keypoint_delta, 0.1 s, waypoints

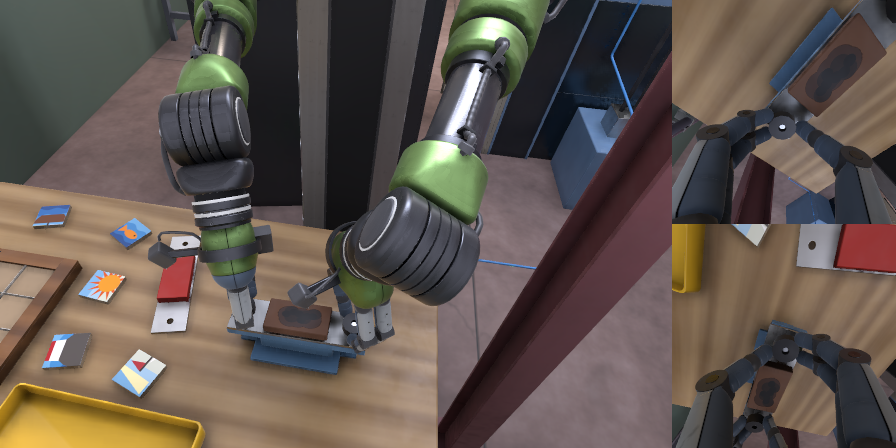R -102 480 302, 1 100 0, -26 0 97, 24, tips 0 -21 145, 12 20 147, -12 20 146. L 40 481 281, 0 100 0, -46 0 89, 24, tips 0 21 146, 12 -20 146, -12 -20 147. Base. Camera 558, 3 73 68, 100 -4 0

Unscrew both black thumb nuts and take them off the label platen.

R500500500498500516502500483t500509497i500493498m500494499 L500500500507501484495501515t500489496i500507498m500507498 B500500500
